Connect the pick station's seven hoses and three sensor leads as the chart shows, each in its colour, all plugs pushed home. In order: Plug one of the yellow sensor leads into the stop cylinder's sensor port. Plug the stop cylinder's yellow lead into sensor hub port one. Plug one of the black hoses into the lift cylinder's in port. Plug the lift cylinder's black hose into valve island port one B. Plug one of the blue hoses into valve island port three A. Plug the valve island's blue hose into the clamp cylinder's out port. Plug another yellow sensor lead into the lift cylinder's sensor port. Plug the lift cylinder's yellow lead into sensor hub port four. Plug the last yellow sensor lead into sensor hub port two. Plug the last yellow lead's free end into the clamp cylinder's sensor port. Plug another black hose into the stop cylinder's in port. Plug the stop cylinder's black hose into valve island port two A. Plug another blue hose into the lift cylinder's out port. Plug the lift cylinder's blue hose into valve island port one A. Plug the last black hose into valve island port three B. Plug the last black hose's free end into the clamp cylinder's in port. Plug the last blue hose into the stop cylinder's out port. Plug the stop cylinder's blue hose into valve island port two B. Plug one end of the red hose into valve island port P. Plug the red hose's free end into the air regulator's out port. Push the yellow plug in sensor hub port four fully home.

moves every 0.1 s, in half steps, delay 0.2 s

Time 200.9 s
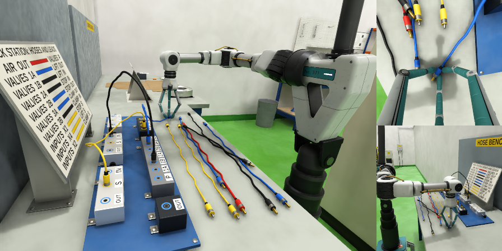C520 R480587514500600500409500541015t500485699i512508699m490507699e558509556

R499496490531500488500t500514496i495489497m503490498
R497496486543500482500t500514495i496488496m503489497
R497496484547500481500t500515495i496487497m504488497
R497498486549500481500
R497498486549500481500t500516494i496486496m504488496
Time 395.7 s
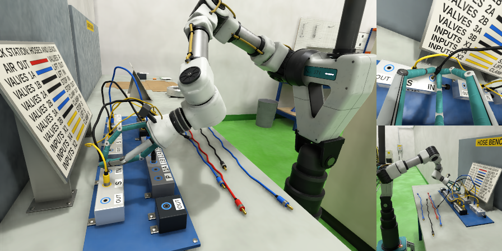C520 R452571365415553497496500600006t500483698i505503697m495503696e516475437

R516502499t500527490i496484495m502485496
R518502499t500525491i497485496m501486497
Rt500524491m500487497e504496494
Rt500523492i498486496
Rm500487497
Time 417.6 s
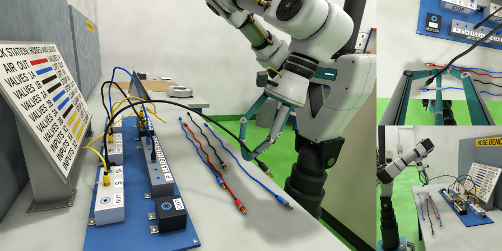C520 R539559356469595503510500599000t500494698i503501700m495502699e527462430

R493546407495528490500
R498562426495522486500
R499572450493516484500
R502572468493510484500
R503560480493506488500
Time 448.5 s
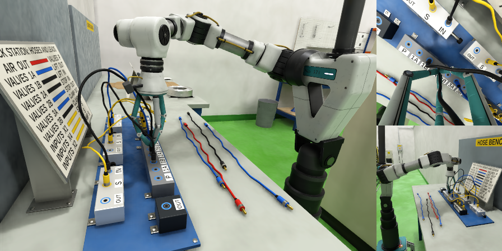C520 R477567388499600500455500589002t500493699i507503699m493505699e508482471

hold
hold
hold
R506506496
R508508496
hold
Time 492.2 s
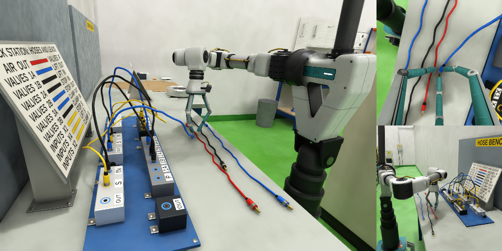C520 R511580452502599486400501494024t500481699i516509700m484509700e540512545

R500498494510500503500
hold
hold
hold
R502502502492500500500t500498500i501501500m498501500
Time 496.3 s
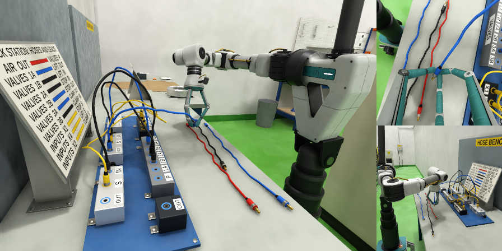C520 R509574451502594465400501495007t500484699i505504698m494504697e552513552

R537440412502548502500t500532486i484478488m515478489
R546428384502562502500t500529488i485478489e415472439
R549434366498574502500e394464414
R546446356494582504500t500530488i486478490m513478491e380452385
R542462352492586504500i487478490e373444357
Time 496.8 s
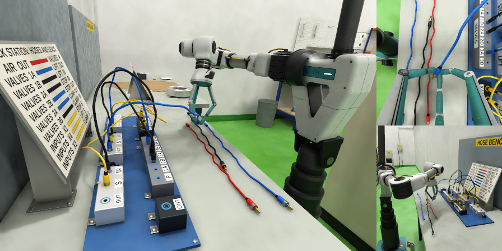C520 R513567440495594467401500516006t500484699i505504697m495504697e543511547

R538470350492588506500
R526476345490586507500t500530487m512477490
R512480342487584513500i488478490
R486486343483580519500t500531487m511477491
R462490344483574525500i489478491
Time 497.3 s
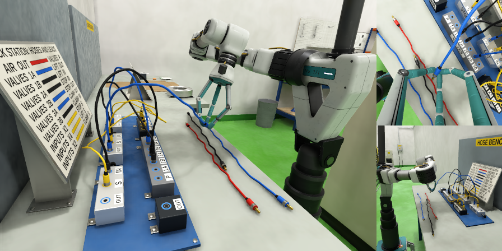C520 R518559408472592473430499572006t500483699i505503697m495503697e516499516

R442496347482568531500
R428500354484562537500e495476301
R408514379483552549500e507484332
R393526410483542561500
R389540446485528563500
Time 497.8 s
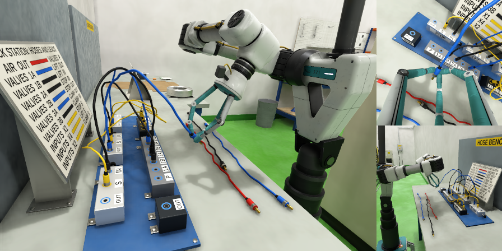C520 R506557378445582485472499596006t500483699i505503697m495503697e505491471

R401548473487518559500
R424552490492508546500e506514454
R450546495496504532500e508502460
R472530498e507490476
R488516499500500508500
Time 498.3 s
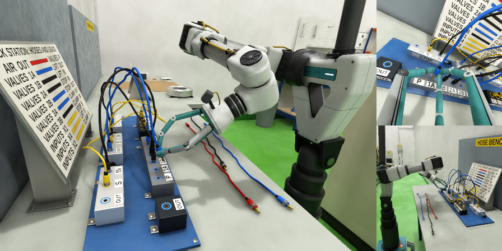C520 R485564369416554492490500599006t500483699i505503697m495503697e507492450

hold
hold
hold
Rt500532486m510478491
hold
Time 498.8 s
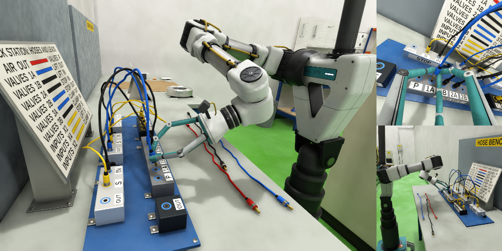C520 R482567369414550491490500600006t500483699i505503697m495503697e508491446

hold
hold
hold
hold
hold
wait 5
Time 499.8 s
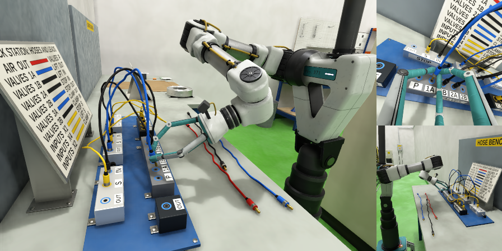C520 R482567369414550491490500600006t500483698i505503697m495503697e508491446

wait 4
Rt500533486i490478492m510478492
hold
hold
hold
R500502500498500498500
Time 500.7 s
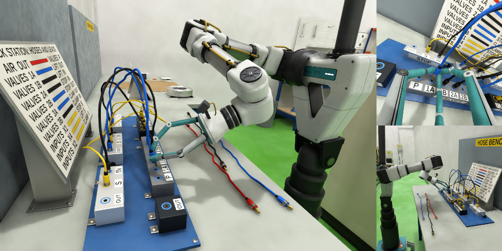C520 R482567369414550491490500600006t500483698i505503697m495503697e508491446

R500506502
R498510504496500496500
R500510504496500496500
R500506502
hold
hold
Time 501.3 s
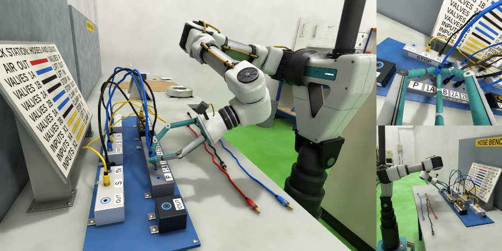C520 R481569370415551491490502599006t500483698i505503697m495503697e507492448

hold
R502502500
R502504500
R502506500
R500504500
R500504498
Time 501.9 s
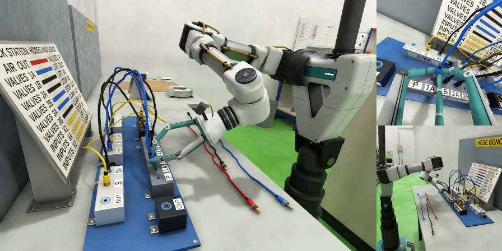C520 R481570370415552490490502599006t500483698i505503697m495503697e507493449

hold
R502502498
R504502500
R506504500
hold
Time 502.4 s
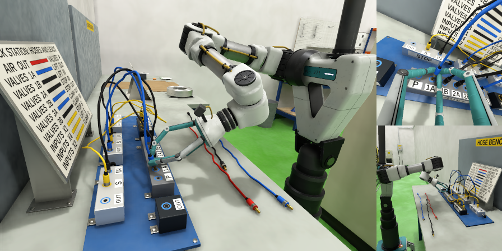C520 R481571370415552490490502599006t500483698i505503698m495503697e507493448

hold
R504502500502500498500
R504502500t500534485i488479491m508479492
hold
hold
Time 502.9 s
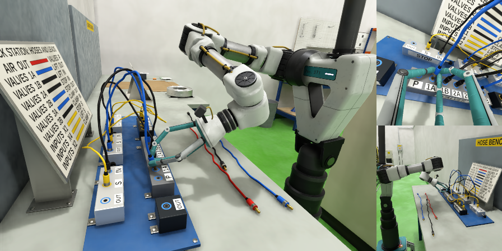C520 R481571370415552490490503599006t500483699i506502698m496503697e507494448

hold
R508502500
R514502501t500531487i490481492m505481494
R518502503t500528489i492483493m504483495
R518502503t500527490i493484494m503484496
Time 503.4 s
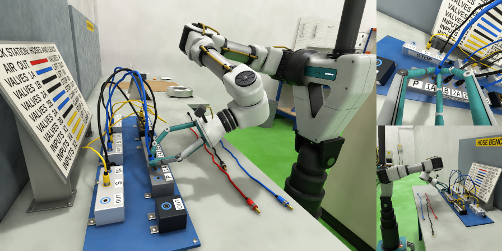C520 R481571370415552491490502600006t500483698i506502698m496503697e507494448

R516504503t500525491i494485495m502485496
R512504501t500524491i494486495m502486496
Ri495486496
Rt500523492i495487496m502487496
hold
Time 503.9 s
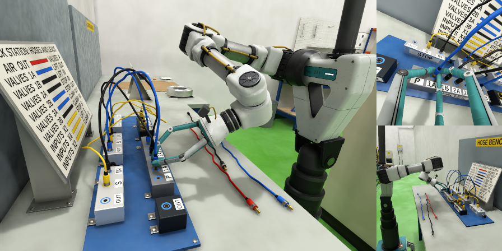C520 R483571371415552491490502600007t500483698i506503698m495503697e507494448

hold
R504504500500500494500t500532487i486482491m511481492
R504504500503498488500t500534485i484480489m513479490
R504506500503498484500t500532487
R504506500503498482500
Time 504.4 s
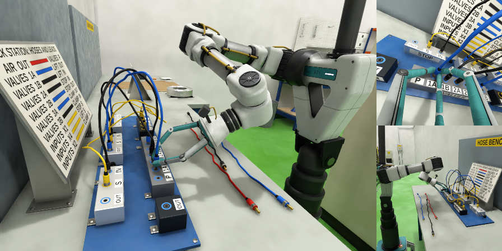C520 R484571370415553490490502600006t500483698i506503698m496503697e507494448

R506508500503500482500i485480490m511478491
R506508500503500482500t500532487
R506506500503500486500m510478491
hold
Ri486481491m509477491
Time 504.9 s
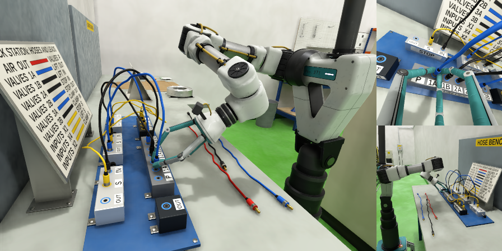C520 R484572370422561491490503599006t500483698i506502697m496503697e506494452

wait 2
R508500500t500517494i493490496m506491496
R508494500502500496500t500501500i499500500m500500501
R504482496505500482500t500499500i501500500m499500500
R498470492508500466500t500499500i501500500m498500500
R491458487511500447500
